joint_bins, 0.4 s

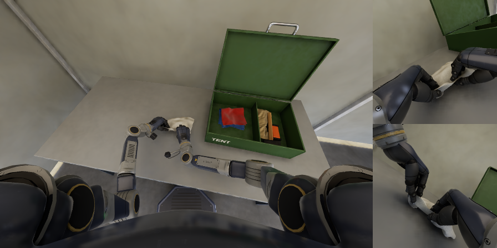R joints 20 26 -102 66 -67 -56 121, 502 52 25, 64 20 -74, 74 8 67, 0, tips 19 37 126, 21 52 126, 3 49 126, -13 47 122, -28 49 110. L joints 20 7 -12 76 58 -53 -52, 516 122 33, 14 -44 -89, -87 38 -33, 0, tips 17 -37 126, 19 -53 126, 4 -51 126, -13 -47 122, -28 -49 110. Torso joints 651. Base. Head 0 57. Camera 103 0 719, 54 0 -84, 0 -100 0

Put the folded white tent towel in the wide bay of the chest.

125 126 129 127 127 126 128 0 128 128 128 128 128 128 128 128 128 128 128 128 128 128 128 129 126 129 129 128 127 126 0 128 128 128 128 128 128 128 128 128 128 128 128 128 128 128 128 128 128 128 128 128
